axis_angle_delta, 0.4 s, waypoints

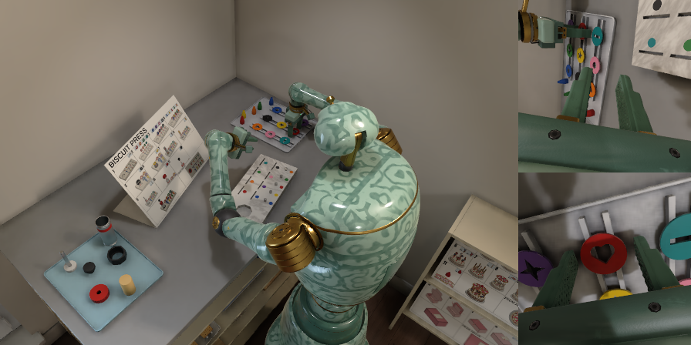R 525 -445 21, 0 0 -100, -4 100 0, 60. L 521 -144 153, -7 -82 -57, 6 57 -82, 26. Base. Camera -213 740 1215, 42 -54 -73, -77 -64 2

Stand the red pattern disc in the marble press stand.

right position: 0.0 0.0 -0.1; rotation: 0.73 -0.68 -0.01 0.5; gripper: 4.1
left position: 0.0 0.0 0.0
base: 0.0 0.0 0.0
